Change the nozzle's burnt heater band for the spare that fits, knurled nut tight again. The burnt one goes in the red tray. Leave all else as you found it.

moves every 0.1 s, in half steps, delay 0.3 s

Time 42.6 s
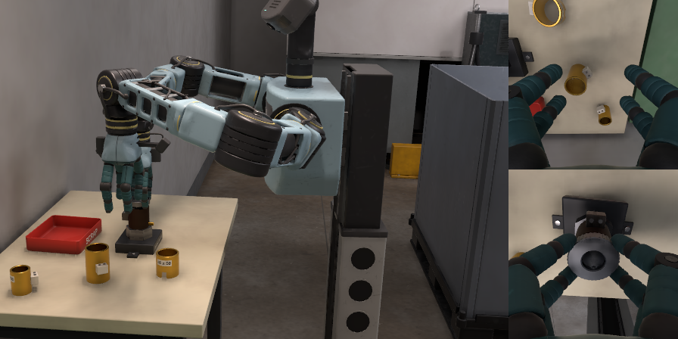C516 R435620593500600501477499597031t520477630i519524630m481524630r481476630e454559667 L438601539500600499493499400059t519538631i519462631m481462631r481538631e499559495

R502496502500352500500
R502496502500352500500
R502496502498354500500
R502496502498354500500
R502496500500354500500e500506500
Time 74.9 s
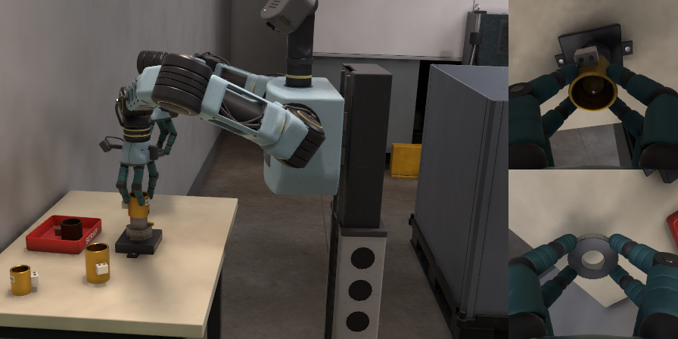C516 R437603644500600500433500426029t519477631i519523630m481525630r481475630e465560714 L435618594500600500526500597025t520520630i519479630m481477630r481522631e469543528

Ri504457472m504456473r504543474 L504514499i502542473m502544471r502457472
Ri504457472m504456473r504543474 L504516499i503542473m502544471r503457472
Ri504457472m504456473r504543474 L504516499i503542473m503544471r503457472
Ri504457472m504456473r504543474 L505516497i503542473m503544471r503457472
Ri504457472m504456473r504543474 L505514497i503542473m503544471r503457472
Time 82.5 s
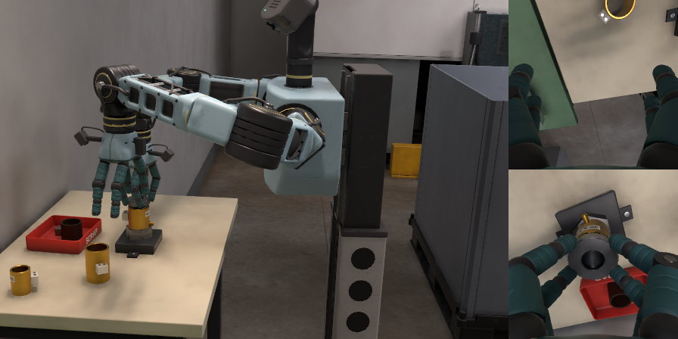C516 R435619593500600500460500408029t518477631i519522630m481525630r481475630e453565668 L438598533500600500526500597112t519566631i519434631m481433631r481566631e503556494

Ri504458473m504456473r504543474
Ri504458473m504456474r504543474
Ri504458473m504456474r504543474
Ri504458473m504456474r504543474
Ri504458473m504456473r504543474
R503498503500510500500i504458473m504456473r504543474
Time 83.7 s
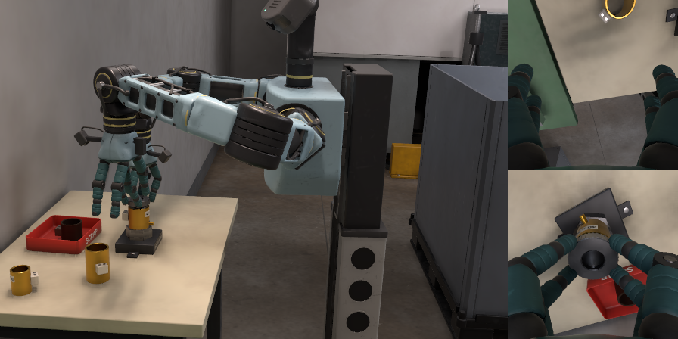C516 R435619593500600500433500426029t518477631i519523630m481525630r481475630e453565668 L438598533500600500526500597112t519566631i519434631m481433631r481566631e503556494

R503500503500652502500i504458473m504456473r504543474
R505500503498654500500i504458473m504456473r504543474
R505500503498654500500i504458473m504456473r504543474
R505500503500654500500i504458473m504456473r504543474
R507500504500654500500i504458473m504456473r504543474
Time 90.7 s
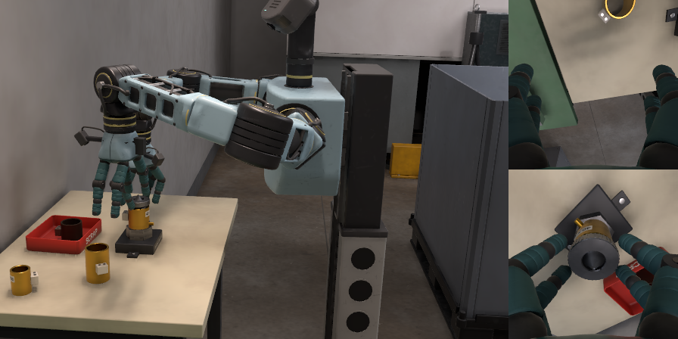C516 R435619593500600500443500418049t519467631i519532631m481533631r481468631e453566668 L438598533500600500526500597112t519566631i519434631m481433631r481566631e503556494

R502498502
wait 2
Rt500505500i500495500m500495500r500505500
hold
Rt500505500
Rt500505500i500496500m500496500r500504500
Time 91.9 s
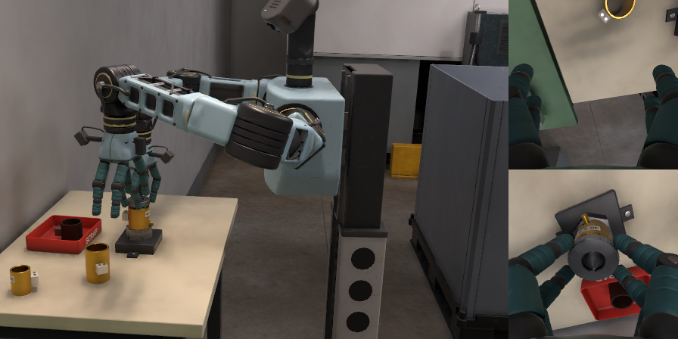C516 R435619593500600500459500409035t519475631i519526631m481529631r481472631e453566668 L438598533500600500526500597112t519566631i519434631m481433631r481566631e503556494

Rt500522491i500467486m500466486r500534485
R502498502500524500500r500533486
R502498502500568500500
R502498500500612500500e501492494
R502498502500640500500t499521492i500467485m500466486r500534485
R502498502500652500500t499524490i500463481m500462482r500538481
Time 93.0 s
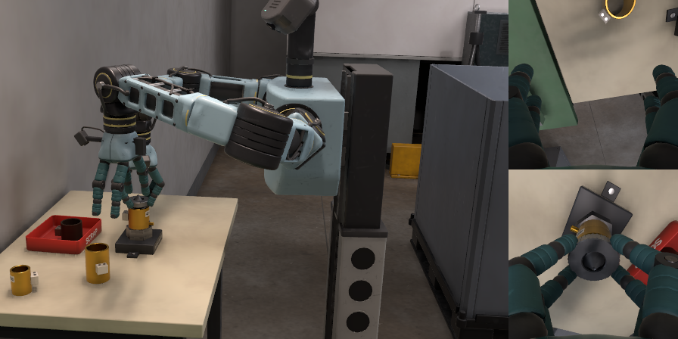C516 R435620593500600500402500481029t519478630i519524630m481526630r481476630e453565668 L438598533500600501526500597112t519566631i519434631m481433631r481566631e503556494

R505498503498656502500e502482498
R505498503500656502500
R505498503500656502500
R505498503500656500500
R507498504500656500500
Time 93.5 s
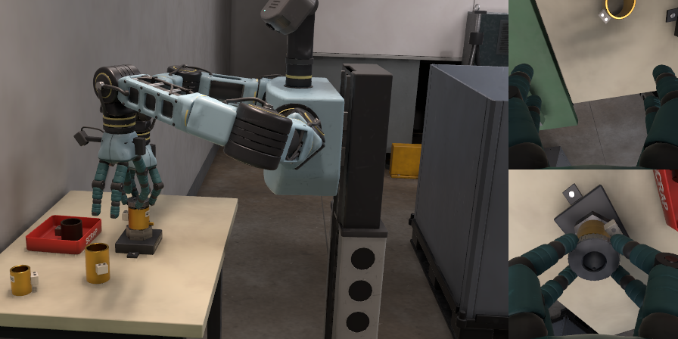C516 R435620593500600500441500581029t520479630i519524630m481526630r481476630e454562668 L438598533500600500526500597112t519566631i519434631m481433631r481566631e503556494

R507498504500656500500
R508498502500656502500
R508498502500656502500
R508498502500656502500
R508498502500656500500
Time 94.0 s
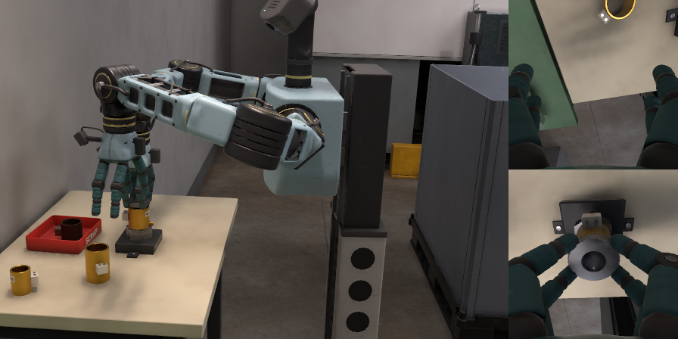C516 R434620593500600500529499596029t520479630i519524630m481526630r481476630e454560668 L438598533500600500526500597112t519566631i519434631m481433631r481566631e503556494

R508498500500656500500
R508498500500656500500
R506498499500656502500
R506498499500656500500
R506498499500658500500
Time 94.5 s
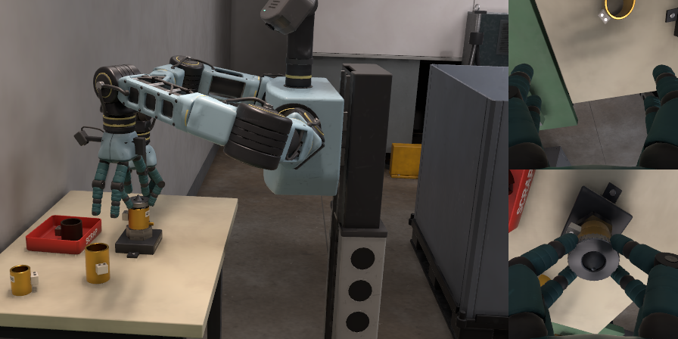C516 R435620594500600500597500524029t520478630i519524630m481525630r481476630e455557667 L438598533500600500526500597112t519566631i519434631m481433631r481566631e503556494

R506498499500658500500
R504498499500656500500
R504498499500656500500
R504498499500632500500
R504498499500588500500
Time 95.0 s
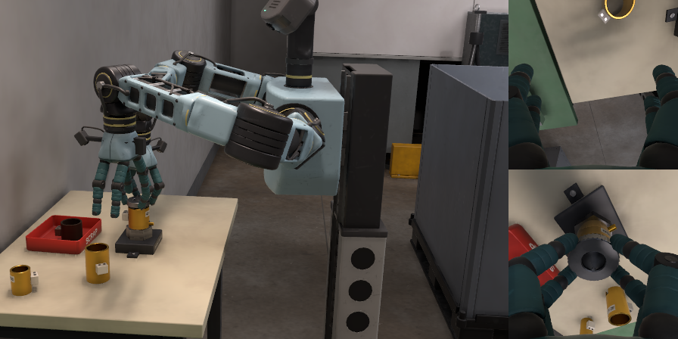C516 R435620594500600500562500422029t520478630i519523630m481525630r481476630e456553667 L438598533500600500526500597112t519566631i519434631m481433631r481566631e503556494

Rt498527487i501458475m501458476r501543475
hold
hold
hold
R502498500500500500500
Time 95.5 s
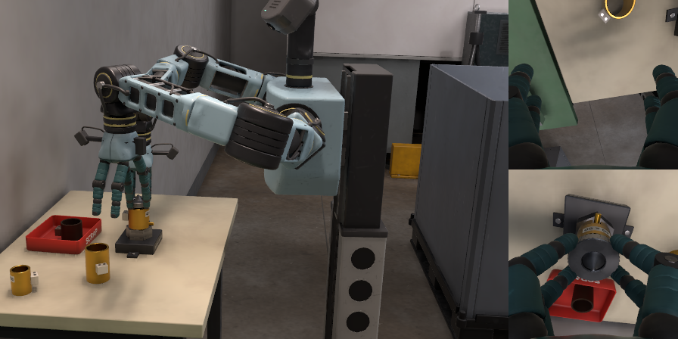C516 R435620594500600500508500400029t519478630i519523630m481526630r481476630e457551666 L438598533500600500526500597112t519566631i519434631m481433631r481566631e503556494

hold
Rt499514495i501476491m501476491r501524491
R502498500500498500500t500499500i500499500m500499500r500499500
R502498500500488500500t500498500i500502500m500502500r500498500
R502498500500474500500t500497500i500504500m500504500r500497500
R502498500500444500500t500494500i500506500m500506500r500495500
R502498500500408500500t499492500i500507500m500507500r500495500
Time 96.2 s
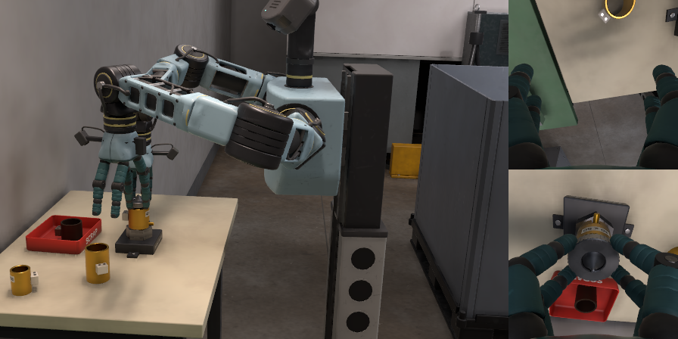C516 R435620594500600500508500400032t519476630i519524630m481527631r481473631e457551666 L438598533500600500526500597112t519566631i519434631m481433631r481566631e503556494

R502500502500378500500t499492501i500505501m500503501
R503500503500360500500t499497501r500499501
R503500503500352500500
R503500503500350500500m500499500
R502498502500348500500
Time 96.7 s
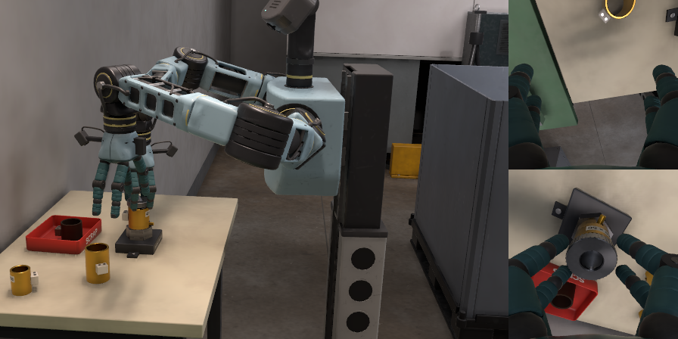C516 R435620593500600500562500421050t518466631i519532631m481533631r481467631e456554667 L438598533500600500526500597112t519566631i519434631m481433631r481566631e503556494

R502498502500348500500
R502498502500348500500e497512497
R502500502500348500500
R502500502500348500500
R502500502500346500500
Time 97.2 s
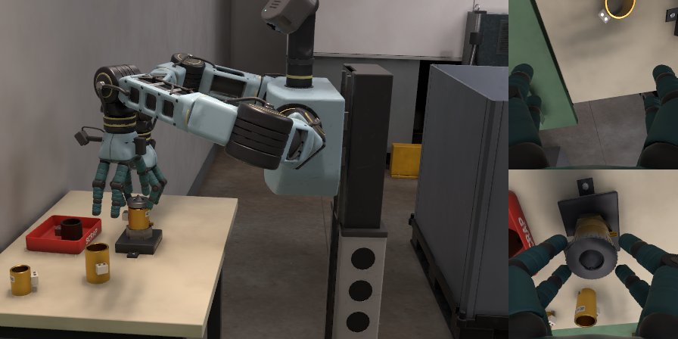C516 R435620593500600500600500509049t518467631i519533631m481532631r481468632e455557667 L438598533500600500526500597112t519566631i519434631m481433631r481566631e503556494

R503498503500346500500
R502498502500346502500
R502498502500348502500
R502498502500348500500
R502500502500348500500
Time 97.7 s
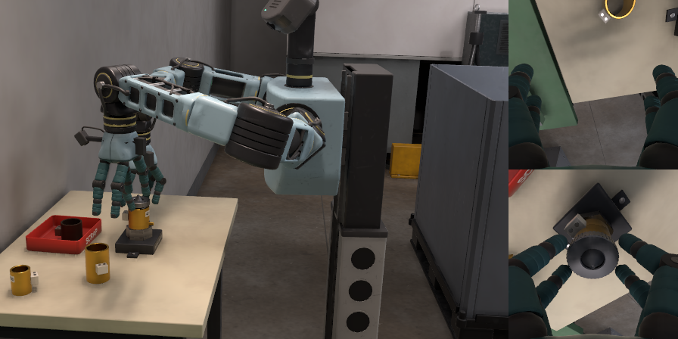C516 R435620593500600501545499589049t518467631i519533631m481532631r481468632e454560668 L438598533500600500526500597112t519566631i519434631m481433631r481566631e503556494

R502500502500348500500
R502500500500348500500
R503500503500348500500
R503498503500348500500
R503498503500348500500
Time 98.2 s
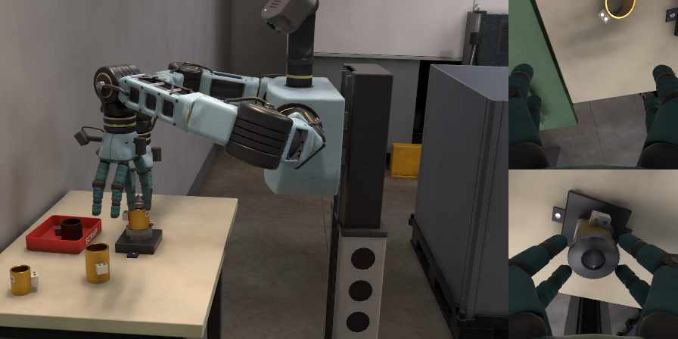C516 R435620593500600500458500591049t518467631i519533631m481532631r481468632e454562668 L438598533500600500526500597112t519566631i519434631m481433631r481566631e503556494

R502498502500348500500
R502500502500348498500
R502500502500346498500
R502500502500346498500
R502498502500346500500
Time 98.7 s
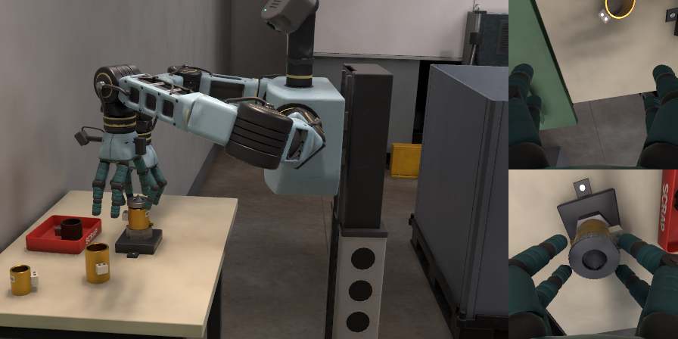C516 R435620593499600500401499513049t518467631i519533631m481532631r481468632e453564668 L438598533500600500526500597112t519566631i519434631m481433631r481566631e503556494

R502498502500348500500
R502498500500372500500
R502500500500414500500
hold
hold
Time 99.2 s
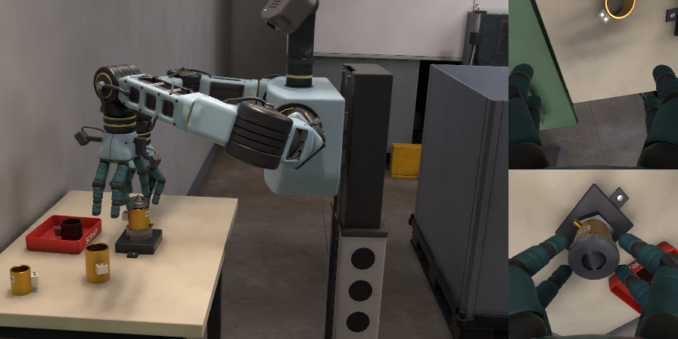C516 R435620594500600500437500423049t518467631i519533631m481532631r481468632e453566668 L438598533500600500526500597112t519566631i519434631m481433631r481566631e503556494

hold
hold
hold
Rt500505500i500495500m500495500r500506500
hold
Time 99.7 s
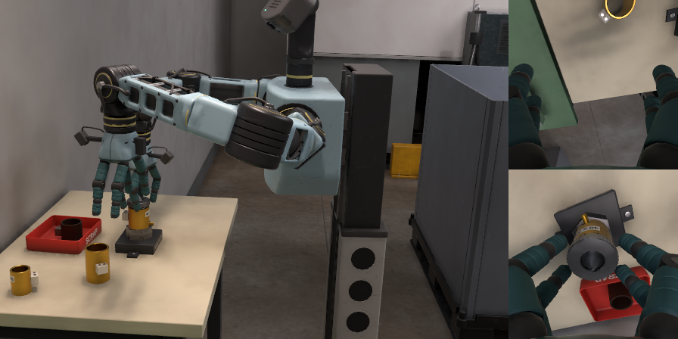C516 R435620593500600500460500408049t518467631i519533631m481532631r481468632e453566668 L438598533500600500526500597112t519566631i519434631m481433631r481566631e503556494

Rt500505500i500495500m500495500
Rt500505500i500494500m500495500r500506500
Rt500505500i500494500m500495500r500501499
Rt501500500i500494500m500499500
R502498502500526500500t500506498i500490497m500490497r500512496
R502498502500568500500t500518493i500473489m500472489r500531488
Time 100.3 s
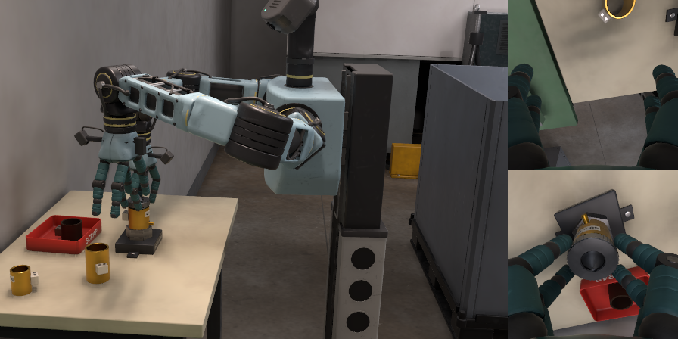C516 R435620593500600500460500408037t518473631i519527631m481528631r481473632e453566668 L438598533500600500526500597112t519566631i519434631m481433631r481566631e503556494

R503498503500612500500t500524491i500467484m500465484r500537484
R503498503500638502500t500524491i500465483m500464484r500538483
R503498503500650502500t500525490i500462479m500461480r500541479
R503498503500654502500t499527488i500458475m500458476r500544475e502484498
R503496503498656500500t499528487i500457473m500456474r500545473
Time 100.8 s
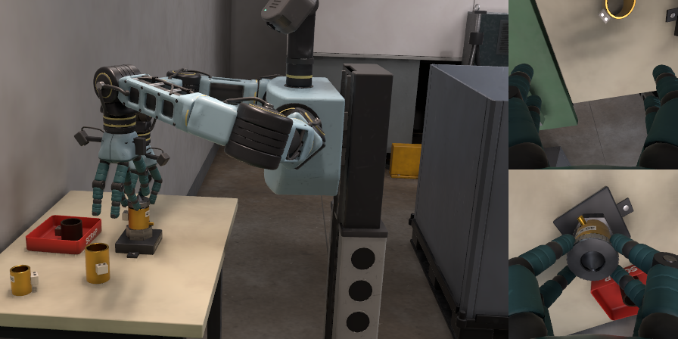C516 R435620593500600500431500428031t519476630i519524631m481525631r481475631e453566668 L438598533500600500526500597112t519566631i519434631m481433631r481566631e503556494

R503496503498656500500
R503496503498656500500r500544474
R503496503500656500500
R503496503500658502500
R503496503500658502500
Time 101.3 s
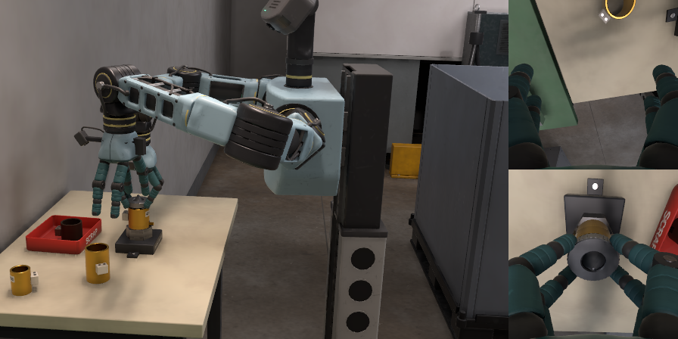C516 R435620593500600500402500521030t519477630i519524631m481525631r481476631e453564668 L438598533500600500526500597112t519566631i519434631m481433631r481566631e503556494

R503496503500656502500
R504496501500656502500
R504496501500656502500
R504496501500656502500
R504496501500656502500
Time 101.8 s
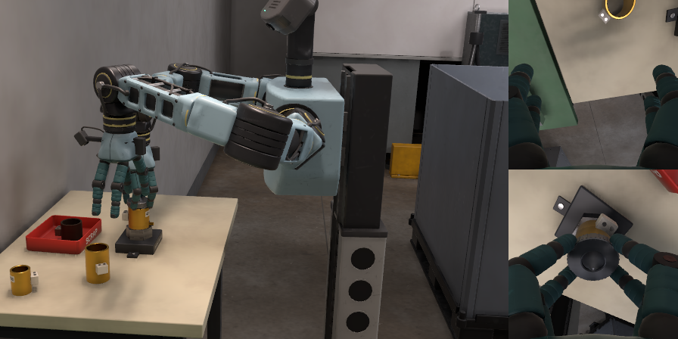C516 R435620594500600501477499597030t519477630i519523631m481524631r481476631e454562668 L438598533500600500526500597112t519566631i519434631m481433631r481566631e503556494

R504496501500656502500
R504496501500656502500
R504496501500656502500
R504496501500656500500
R504496501500658500500e506478493
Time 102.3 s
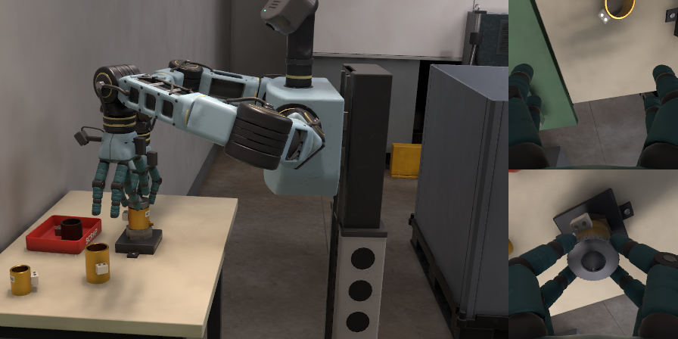C516 R435620594500600501565500576030t519477630i519523631m481524631r481476631e454560668 L438598533500600500526500597112t519566631i519434631m481433631r481566631e503556494

R504496501500658500500
R504496501500656502500
R504496501500656502500
R502496500500656500500
R502496500500656500500
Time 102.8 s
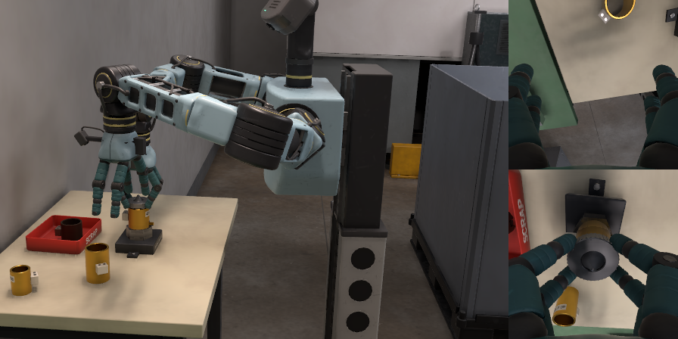C516 R435620594500600500599500483030t519477630i519523631m481524631r481475631e455556667 L438598533500600500526500597112t519566631i519434631m481433631r481566631e503556494

R502496500500656500500
R502496500500632500500
R502496500500588500500
R502496500500546500500
Ri501457473m501457474r501544474
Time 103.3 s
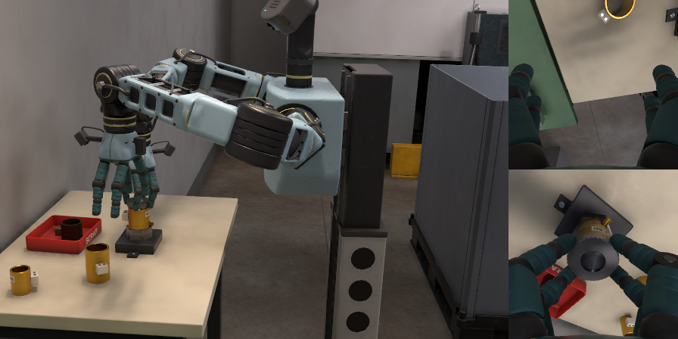C516 R435620594500600500537500407030t519477630i519523631m481524631r481475631e456552666 L438598533500600500526500597112t519566631i519434631m481433631r481566631e503556494

Ri501457473m501457474r501544474
Rt499527488i501457473m501457474r501544474
Ri501457473m501457474r501544474
Rt499515495i501475490m501476491r501525491
R502496502500498500500t500501500i500501500m500501500r500501500
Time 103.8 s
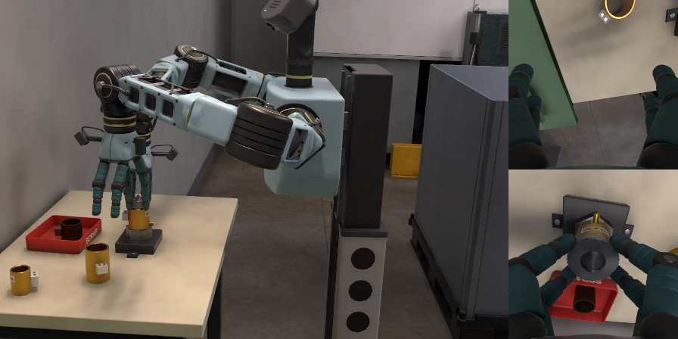C516 R435620593500600500509500400030t519477630i519523631m481524630r481475631e457551666 L438598533500600500526500597112t519566631i519434631m481433631r481566631e503556494

R502496502500488500500t500498500i500502500m500502500r500498500
R502498502500474500500t500496500i500504500m500504500r500496500
R502498500500444500500t500494500i500507500m500505500r500495500
R502498502500408500500t499493501i500507500m500506500r500495500
R503500503500378500500t499494501i500505500m500504500
R503500503500360500500t499498501i500502500r500498500
R503500503500352500500
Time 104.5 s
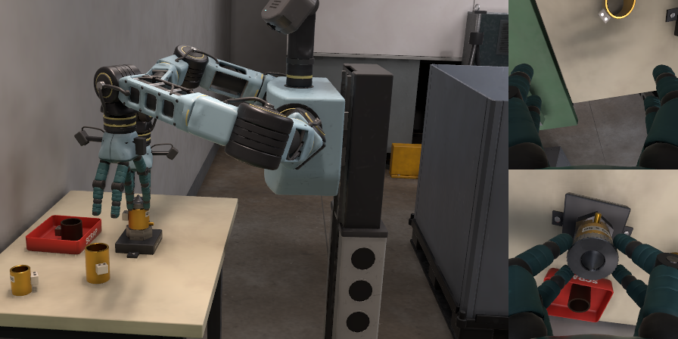C516 R435620593500600500531500405045t519470630i519530631m481530631r481469631e456552666 L438598533500600500526500597112t519566631i519434631m481433631r481566631e503556494

R502498502500350500500
R502498502502348500500
R502498502502348500500
R502500502500348500500
R503500503500348500500
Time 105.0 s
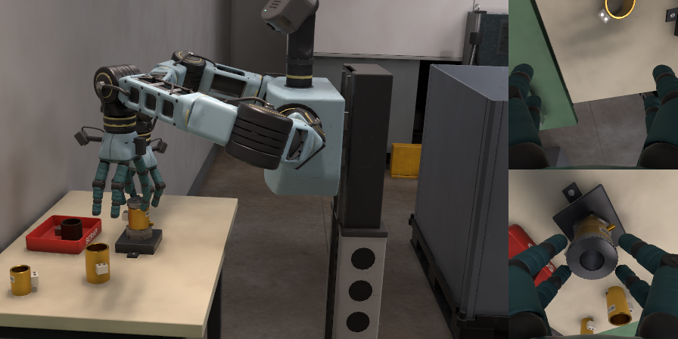C516 R435620593500600500596500470049t518468631i519532631m481532631r481468631e455556667 L438598533500600500526500597112t519566631i519434631m481433631r481566631e503556494

R502500502500348500500
R503498503500348500500
R502498502500348500500
R502498500500348500500
R502500500500348500500
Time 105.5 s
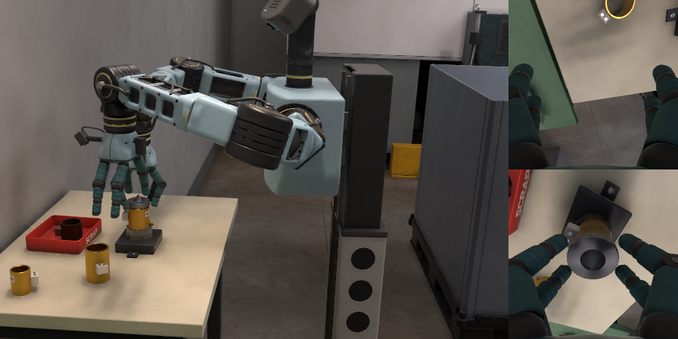C516 R435620593500600500582500557049t518468631i519532631m481532631r481468631e454560667 L438598533500600500526500597112t519566631i519434631m481433631r481566631e503556494

R503500503500348500500
R503500503500348500500
R502498502500348500500
R502498502500348500500
R502498502500348500500
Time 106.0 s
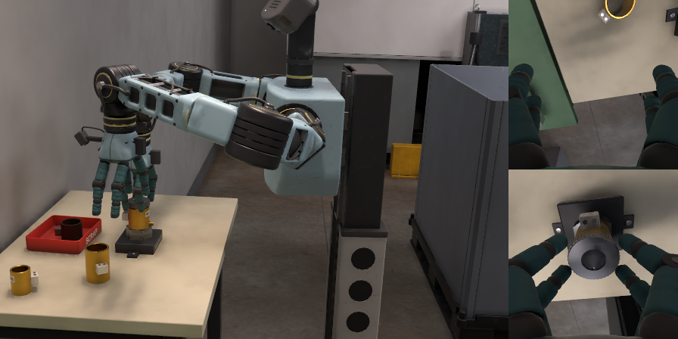C516 R435620593500600501496499600049t518468631i519532631m481532631r481468631e454562668 L438598533500600500526500597112t519566631i519434631m481433631r481566631e503556494

R502498502500348500500
R502500502500348500500
R503500503500348498500
R503500503500348498500
R502498502500348498500
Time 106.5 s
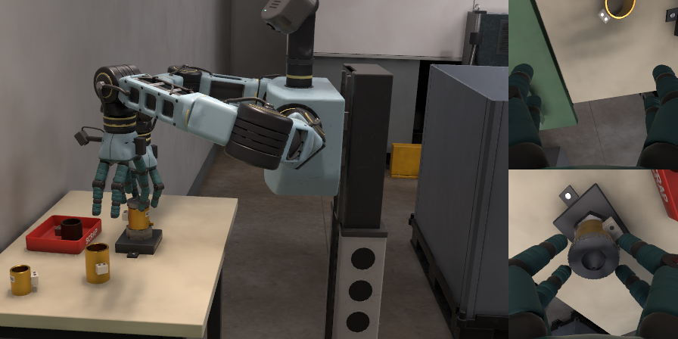C516 R435620593499600501414499550049t518468631i519532631m481532631r481468631e453564668 L438598533500600500526500597112t519566631i519434631m481433631r481566631e503556494

R502498502500348500500
R502498500500348500500
R502500500500348500500
R502500500500372500500
R502500502500414500500
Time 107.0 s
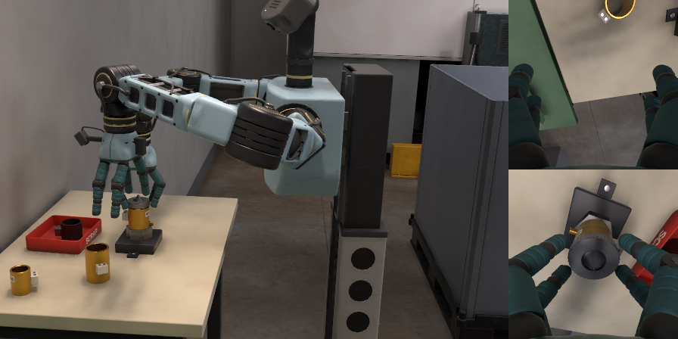C516 R435620594500600500416500445049t518468631i519532631m481532631r481468631e453566668 L438598533500600500526500597112t519566631i519434631m481433631r481566631e503556494

hold
hold
hold
hold
hold
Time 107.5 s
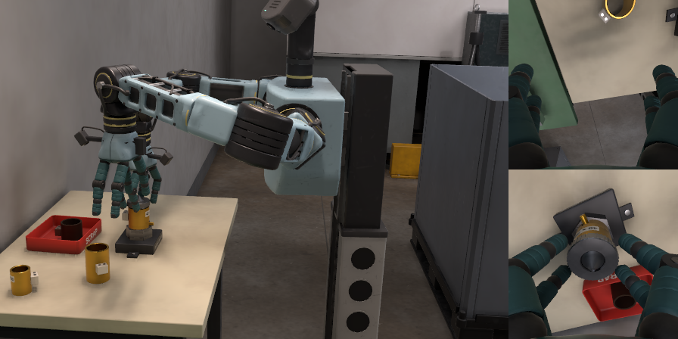C516 R435620593500600500459500409049t518468631i519532631m481532631r481468631e453567668 L438598533500600500526500597112t519566631i519434631m481433631r481566631e503556494

Rt500505500i500495500m500495500r500505500
hold
Rt500505500i500495500r500505500
Rt500505500i500495500m500495500r500505500
Rt500506500i500495500m500495500r500505500
Rt500500499i500495500m500501500r500501500
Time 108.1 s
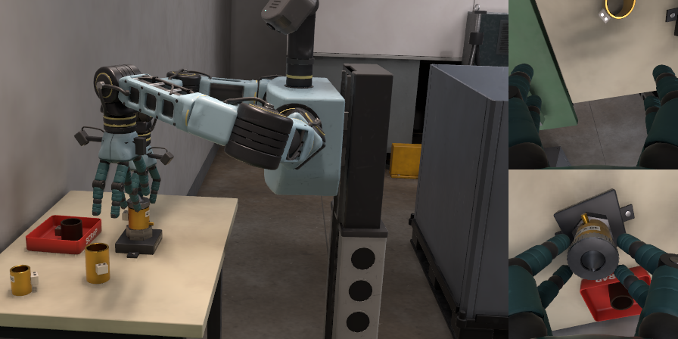C516 R435620593500600500460500408040t518472631i519528631m481528631r481472631e453567668 L438598533500600500526500597112t519566631i519434631m481433631r481566631e503556494

R502498500500526500500t500507498i500490498m500490498r500510498
R502498500500568500500t500519493i500472489m500472490r500528489
R503498503500612500500t500530487i500459477m500458478r500542477e501490496
R503498503500638500500t500531486i500457474m500456475r500545474
R503498503500650500500
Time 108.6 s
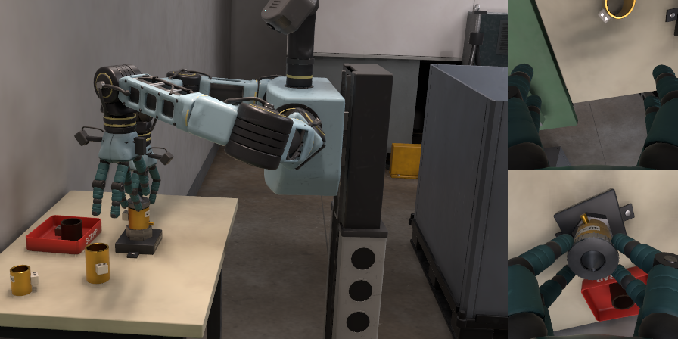C516 R435620593500600501444500417032t519476630i519524631m481525631r481475631e453567668 L438598533500600500526500597112t519566631i519434631m481433631r481566631e503556494

R503498503498654500500t499529487
R503498503500656502500
R503498503500656502500
R503498503500656500500
R503498503498656500500
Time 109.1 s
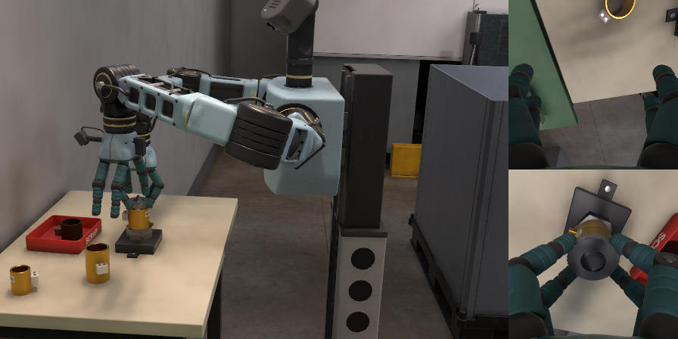C516 R435620593500600500400500490031t519477630i519524631m481524630r481476631e453565668 L438598533500600500526500597112t519566631i519434631m481433631r481566631e503556494

R503498503498656502500
R504498501500656502500
R504498501500656502500
R504498501500658500500e503484495
R504498501500658502500
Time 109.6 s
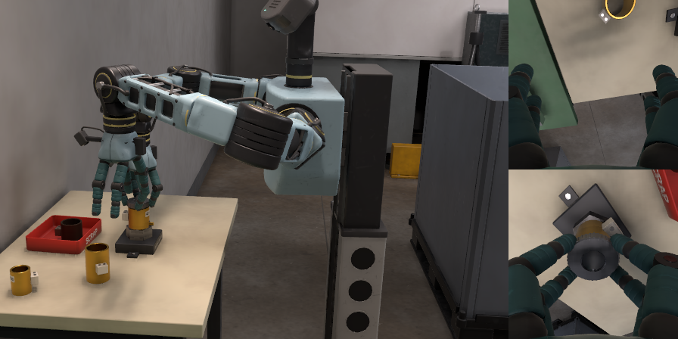C516 R435621593500600500440500580031t519477630i519524631m481524630r481476631e453564668 L438598533500600500526500597112t519566631i519434631m481433631r481566631e503556494

R504498501500656502500
R504498501500656502500
R504498501500656502500
R504498501500656500500
R504498501500656502500
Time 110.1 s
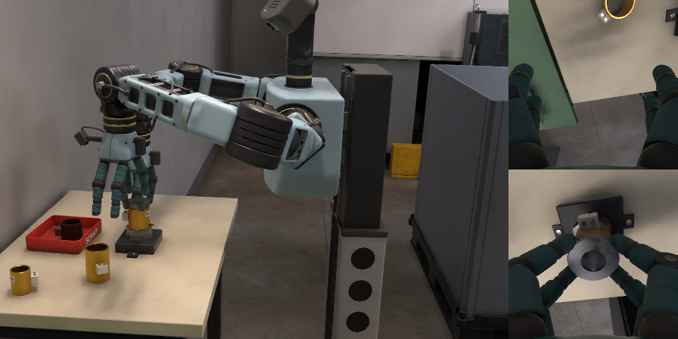C516 R435621594500600500548500588031t519477630i519524631m481524630r481476631e454561668 L438598533500600500526500597112t519566631i519434631m481433631r481566631e503556494

R504498501500656500500
R504498501500656502500
R504498501500656500500
R504498501500656502500
R504498501500656500500
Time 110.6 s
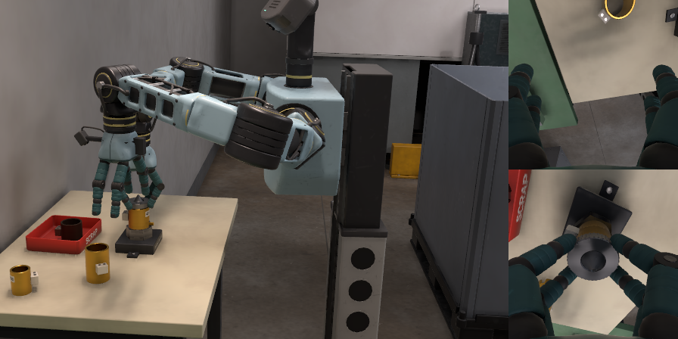C516 R435621594500600500600500504031t519477630i519524631m481524630r481476631e455558667 L438598533500600500526500597112t519566631i519434631m481433631r481566631e503556494

R504498501500656500500
R504498501500656500500
R504498501500656500500e509474490
R504498501500632500500
R502496500500588500500
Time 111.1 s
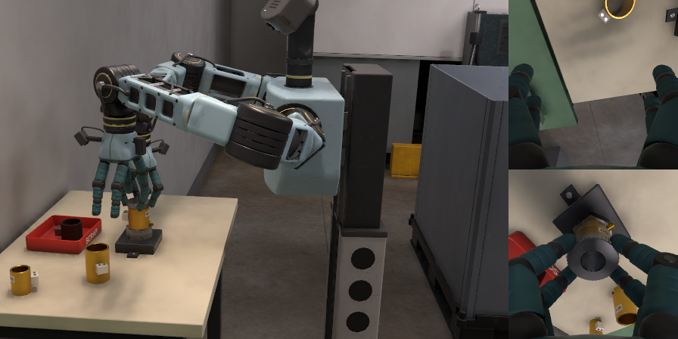C516 R435621594500600500563500422031t519477630i519524631m481524630r481476631e455555667 L438598533500600500526500597112t519566631i519434631m481433631r481566631e503556494

R502498500500546500500
hold
hold
hold
hold
